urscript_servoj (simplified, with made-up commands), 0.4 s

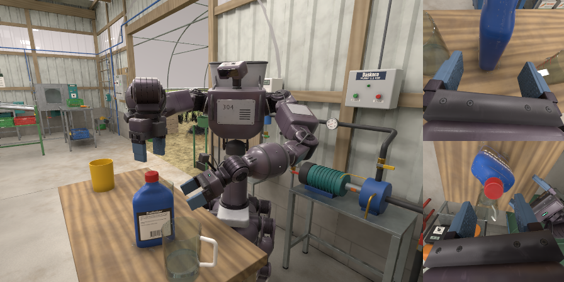R joints 87 36 -49 47 -109 104 136, 784 -219 285, 0 -1 -100, -93 37 -1, 62. L joints 69 22 -61 67 -92 24 -26, 736 -122 136, 40 -82 -41, -90 -44 0, 90. Torso joints 252. Camera 1373 39 473, -96 -13 -24, -14 99 0
right: servoj([1.5165, 0.6297, -0.8471, 0.8177, -1.8967, 1.8156, 2.3798])
right: rq_move(88)
left: servoj([1.2038, 0.3889, -1.0603, 1.1702, -1.6024, 0.4188, -0.4519])
left: rq_move(12)
set_torso([0.252])

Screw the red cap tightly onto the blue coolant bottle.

halt
